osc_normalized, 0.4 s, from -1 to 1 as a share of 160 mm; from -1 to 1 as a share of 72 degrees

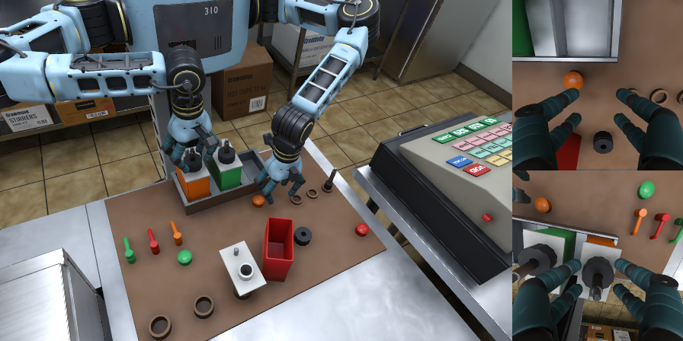R 379 -115 170, 0 0 -100, 19 -98 0, 40, tips 18 -27 130, 19 29 131, -19 28 131, -19 -28 131. L 479 70 70, 0 1 -100, 1 100 1, 44, tips 19 30 131, 19 -30 131, -19 -29 131, -19 30 131. Base. Camera 862 -257 703, -55 36 -75, 46 88 9

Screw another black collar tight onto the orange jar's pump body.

[0.000, 0.001, 0.000, 0.003, -0.003, 0.622, 0.28, 0.000, 0.000, 0.000, 0.000, 0.000, 0.000, 0.000, 0.000, 0.000, 0.000, 0.000, 0.000, 0.000, 0.000, 0.000, 0.000, 0.000, 0.000, 0.22, 0.000, 0.000, 0.000, 0.000, 0.000, 0.000, 0.000, 0.000, 0.000, 0.000, 0.000, 0.000, 0.000, 0.000, 0.000]
